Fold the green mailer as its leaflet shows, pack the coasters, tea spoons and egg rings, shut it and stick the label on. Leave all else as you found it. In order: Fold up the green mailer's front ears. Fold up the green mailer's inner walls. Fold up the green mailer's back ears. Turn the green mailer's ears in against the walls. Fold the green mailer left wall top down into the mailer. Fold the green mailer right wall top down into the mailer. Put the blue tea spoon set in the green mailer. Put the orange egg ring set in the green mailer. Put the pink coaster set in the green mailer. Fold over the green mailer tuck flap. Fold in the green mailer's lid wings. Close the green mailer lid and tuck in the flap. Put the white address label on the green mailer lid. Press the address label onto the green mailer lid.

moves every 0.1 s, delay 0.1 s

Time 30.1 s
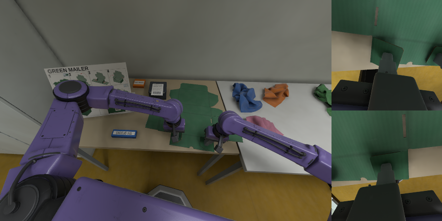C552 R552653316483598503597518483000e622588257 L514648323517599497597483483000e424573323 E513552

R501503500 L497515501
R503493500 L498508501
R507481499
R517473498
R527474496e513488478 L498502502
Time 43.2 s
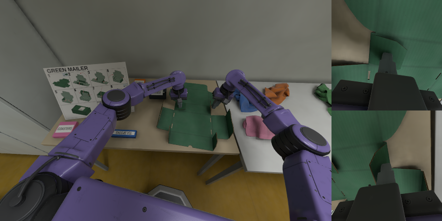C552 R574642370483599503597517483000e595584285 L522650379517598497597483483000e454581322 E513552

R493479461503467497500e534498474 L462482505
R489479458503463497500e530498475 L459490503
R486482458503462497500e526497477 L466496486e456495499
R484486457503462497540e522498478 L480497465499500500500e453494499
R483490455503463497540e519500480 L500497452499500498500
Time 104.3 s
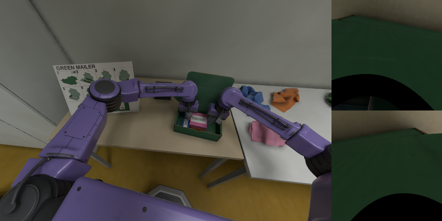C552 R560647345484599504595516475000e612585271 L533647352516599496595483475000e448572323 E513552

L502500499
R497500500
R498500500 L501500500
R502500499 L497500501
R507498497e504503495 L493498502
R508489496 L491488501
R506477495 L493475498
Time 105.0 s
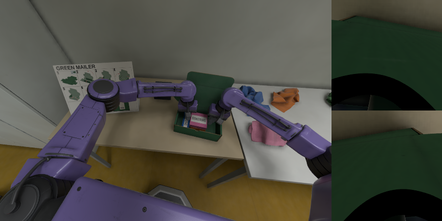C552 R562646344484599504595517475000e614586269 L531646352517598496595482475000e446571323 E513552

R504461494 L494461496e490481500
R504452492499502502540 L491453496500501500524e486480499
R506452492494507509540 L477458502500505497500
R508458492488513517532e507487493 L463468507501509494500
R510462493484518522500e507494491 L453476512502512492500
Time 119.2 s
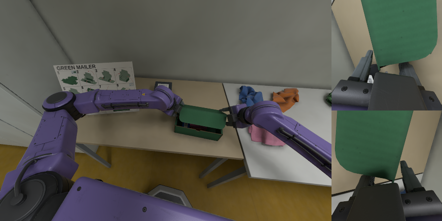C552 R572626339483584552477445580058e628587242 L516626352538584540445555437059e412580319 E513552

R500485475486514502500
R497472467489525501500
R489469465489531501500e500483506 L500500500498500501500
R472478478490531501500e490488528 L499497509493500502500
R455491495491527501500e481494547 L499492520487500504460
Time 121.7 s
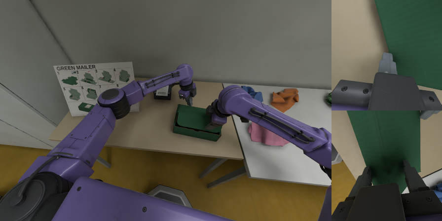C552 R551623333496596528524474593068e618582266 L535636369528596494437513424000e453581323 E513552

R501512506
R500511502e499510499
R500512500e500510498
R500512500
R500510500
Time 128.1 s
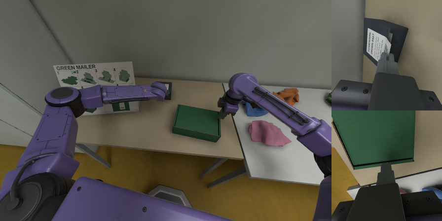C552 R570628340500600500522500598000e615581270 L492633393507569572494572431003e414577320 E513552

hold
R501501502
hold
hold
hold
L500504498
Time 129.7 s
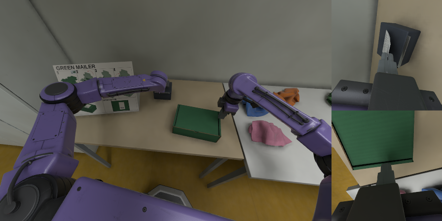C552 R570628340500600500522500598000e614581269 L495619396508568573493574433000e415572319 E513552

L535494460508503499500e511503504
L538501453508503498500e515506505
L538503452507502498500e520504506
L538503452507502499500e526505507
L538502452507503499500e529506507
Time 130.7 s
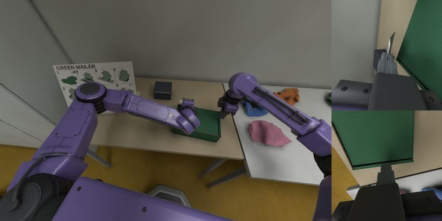C552 R570628340500600500522500598000e614581269 L530618352518547587491588454000e440577324 E513552

L537504452507503499500e547515495
L533509457506502499500e542518493
L526515465505502499500e536519491
L516524477e524518492
L506529487e513516494
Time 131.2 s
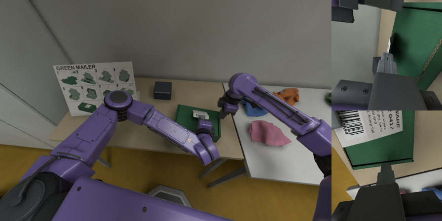C552 R570628340500600500522500598000e614581270 L543622335521538590491592463000e456583322 E513552

L499528491
L497523490
L498514492
L499506496
hold
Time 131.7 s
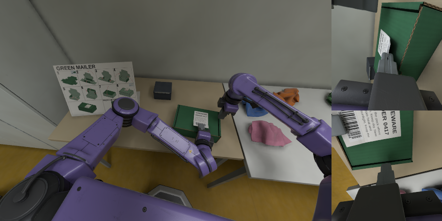C552 R570628340500600500522500598000e614581269 L543633331522538590491593463000e460589319 E513552

hold
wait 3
R500499499
R500499498
hold
hold
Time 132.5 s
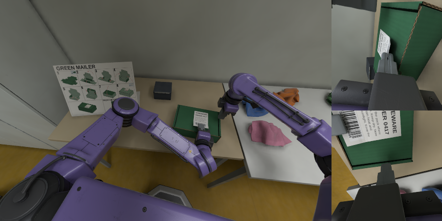C552 R570628340500600500522500598000e615581269 L543633330522538590491593463000e460589319 E513552

hold
R488501505500501500500
R475502511e484503517
R459503517500501500500e474503526
R451506520500501500500e467504530
R453513519e467505527
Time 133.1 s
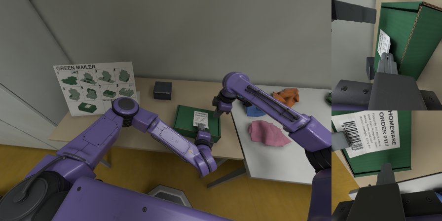C552 R560629344500600500523500597000e606581277 L543633330522538590491593463000e460589319 E513552

R463520515501501500500e472510520
R478519508 L500499500501500500500
R491514503 L500498500
R499507500 L500498500
L500497500500500500514
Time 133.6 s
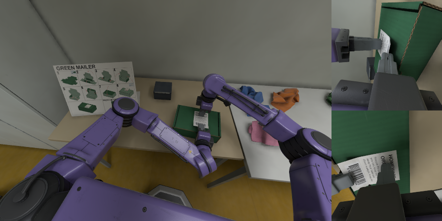C552 R548636349500600500524500597000e599584283 L543633331522537590491593464000e460589320 E513552

L500498498
L499498496
L498497489
L493497487
L477498500e480501505
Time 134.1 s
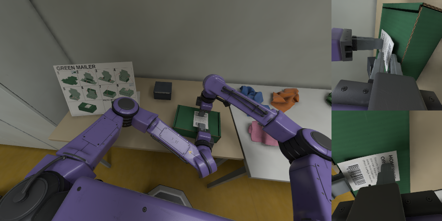C552 R548636350500600501524499597000e599584283 L543631329522537590491593464014e460589320 E513552

L460499519e459491511
L455500533
L461500537
L468501537
L472501535e466482502
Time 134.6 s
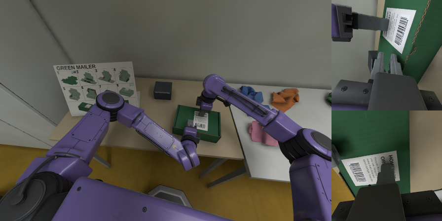C552 R548636349500600501524499597000e599584283 L527631338523537590491593464014e442582324 E513552

R501503500 L480505525
L489508514
L496510505
L500508502
L500508502
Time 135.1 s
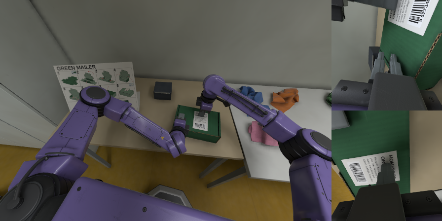C552 R548636350500600501524499597000e599585283 L520633346523537590491593464013e435580324 E513552

L500508502
hold
hold
R500502498
R499500494
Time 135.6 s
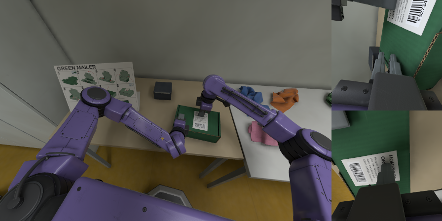C552 R548636350500600501524499597000e599585283 L520634347523536591491593465012e436580324 E513552

R496501480
R493500467e517500488
R491502457e520501485
R493502457e520500484
R506501469e518500484
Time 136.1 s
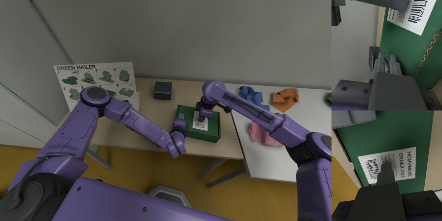C552 R545636339500600501524499597000e605584279 L520633347523536591491593465012e436580324 E513552

R518501487
R523500517
R520500543e487501512
R517499561e474501523
R512499562e468501526
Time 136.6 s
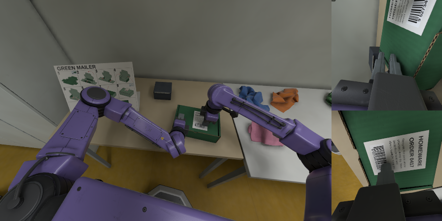C552 R551636338500600501524499597000e608584276 L520633347523536591491593466012e435580325 E513552

R498499546e469500523
R482500527e473499518
R471500514e475498516
R468500505e480498512
R473502483e499500501
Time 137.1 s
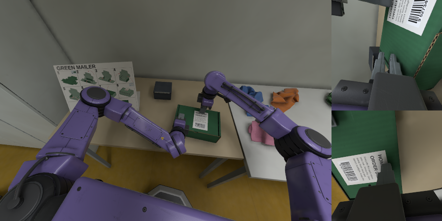C552 R549635355500600500524500597000e595584286 L520633347522536591491593465012e436580324 E513552

R480503459e519501489
R485503443e529502482
R488499442499500500540e528497482 L500506502497500501500
R497485461499500500540e521488487 L501501507493500502500
R511470484499500500540e515482491 L502494514487499503540
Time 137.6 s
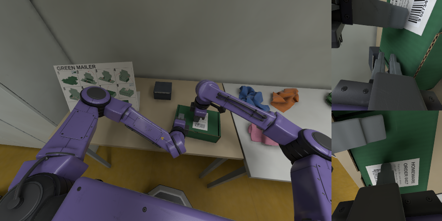C552 R539635338500600501524499597000e601584282 L520633347523536591491593465012e435580325 E513552

R529468501499500500540e517483488 L501485523481499505540
R544476507499500500540e521487483 L499481526476499506540
R553484508e523494479 L493483531474500507529
R555485509e522495479 L488481535474500506500e478478495
R554486508499500500500e519495480 L483481535475500506500e481483495
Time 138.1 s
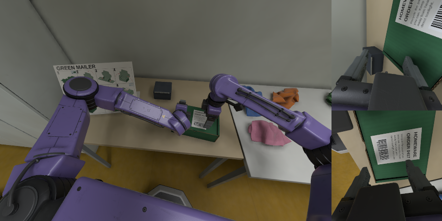C552 R554624335500600501524499597080e612578273 L519626357517565574484576437080e427567323 E513552

R552486507e516496482 L482481532475500505500e488490496
R545486506e512496486 L485482527479500504500e495492498
R536491504 L489487522483500504500
R521496503 L494493513490501502500
hold
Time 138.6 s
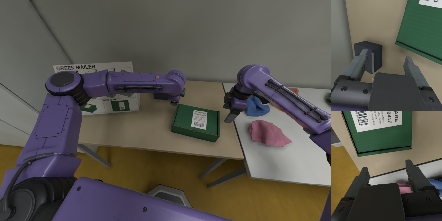C552 R574618338500600500524500597080e617576267 L513618369512586549480551416080e425563322 E513552

R501499500
hold
hold
hold
hold
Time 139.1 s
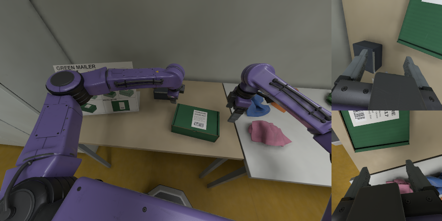C552 R576617338500600500524500597080e618576266 L512617371512588546479547414080e425563322 E513552

hold
hold
hold
hold
hold
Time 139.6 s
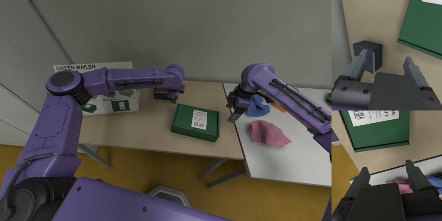C552 R576617338500600500524500597080e618576266 L512618371512588546479547414080e425563322 E513552

hold
hold
hold
hold
hold
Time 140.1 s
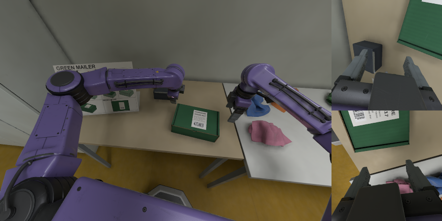C552 R576617338500600500524500597080e617576266 L512618371512588546479547414080e425563322 E513552

done
